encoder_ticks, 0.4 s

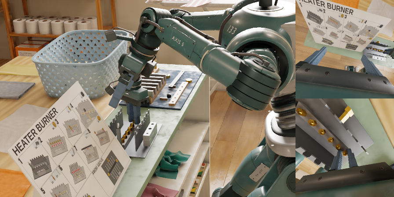R joints 84 23 -100 93 84 -78 15, 456 -62 41, 0 1 -100, 82 -57 -1, 19. L joints 0 102 27 128 98 -82 39, 386 336 313, 47 -3 -88, -7 -100 -1, 110. Torso joints 374. Base. Camera 88 1441 792, 19 -90 -40, -98 -18 -5
3001,2312,911,3102,3001,1164,2220,19,2050,3205,2354,3507,3167,1120,2495,110,374,0,0,2048

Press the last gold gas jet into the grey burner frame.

3004,2315,913,3106,3003,1161,2220,19,2050,3205,2354,3507,3167,1121,2495,110,374,0,0,2048
